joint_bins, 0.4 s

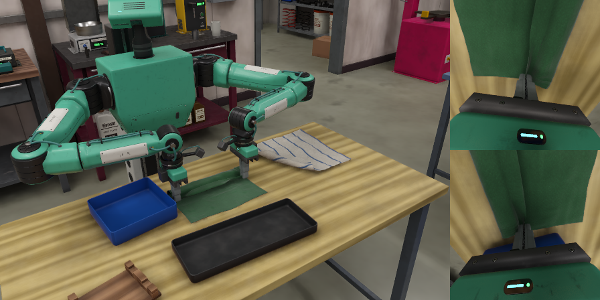R joints 84 37 -88 115 84 -90 -10, 503 -114 21, 0 0 -100, 100 -3 0, 2. L joints 84 40 -88 114 84 -90 -18, 515 140 21, 1 0 -100, -100 4 -1, 2. Torso joints 505. Base. Camera 1462 -489 736, -76 44 -48, 53 85 -4

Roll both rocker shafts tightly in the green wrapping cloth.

128 128 128 128 128 128 128 7 127 128 128 128 128 128 128 7 127 128 128 128
